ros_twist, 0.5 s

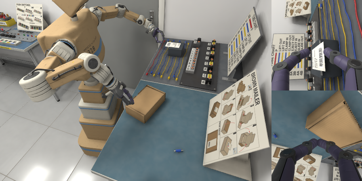R 399 -370 1006, 48 13 -87, -27 96 0, 0, tips 0 -5 146, 0 8 146. L 524 381 958, 57 -78 -27, -34 8 -94, 25, tips 0 21 146, 0 -21 146. Base. Camera 557 -946 1643, -16 71 -69, 99 15 -8

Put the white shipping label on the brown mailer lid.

right_twist: {linear: {x: 0.000, y: 0.000, z: 0.000}, angular: {x: 0.00, y: 0.00, z: 0.00}}
right_gripper: {position: 0.000}
right_thumb: {thumb_x: 0.000, thumb_y: 0.000, thumb_z: 0.000}
right_index: {index_x: 0.000, index_y: 0.002, index_z: 0.000}
left_twist: {linear: {x: 0.003, y: 0.000, z: -0.030}, angular: {x: 0.00, y: 0.01, z: 0.00}}
left_gripper: {position: 0.026}
left_thumb: {thumb_x: 0.000, thumb_y: 0.000, thumb_z: 0.000}
left_index: {index_x: 0.000, index_y: 0.000, index_z: 0.000}
cmd_vel: {linear: {x: 0.000, y: 0.000}, angular: {z: 0.000}}
